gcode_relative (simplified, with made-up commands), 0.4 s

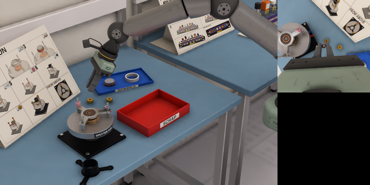R 603 -510 979, 46 -20 -86, -40 -92 0, 15. Base. Camera 1445 669 1810, -58 -63 -51, -73 68 -2

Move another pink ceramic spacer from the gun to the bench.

G91 G1 X-17.6 Y-19.0 Z-73.8 A-0.1 B0.2 C6.6 S0.1
